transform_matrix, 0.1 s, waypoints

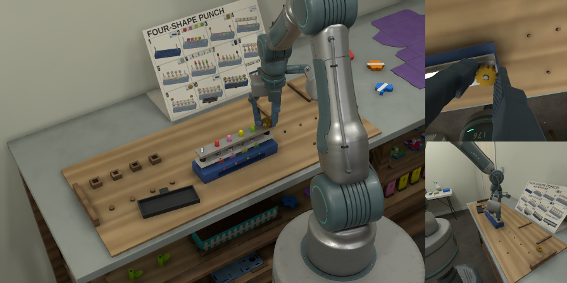R 461 -204 113, 0 0 -100, -61 -79 0, 28. Base. Camera -482 761 1174, 60 -47 -65, -64 -77 -4
matrix: 0.790 -0.613 0.004 0.461 -0.613 -0.790 -0.005 -0.204 0.006 0.001 -1.000 0.113; gripper: 0.028
base: 0.000 0.000 0.000

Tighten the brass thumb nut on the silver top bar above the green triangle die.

matrix: 0.784 -0.621 0.005 0.460 -0.621 -0.784 -0.005 -0.202 0.007 0.001 -1.000 0.112; gripper: 0.000
base: 0.000 0.000 0.001
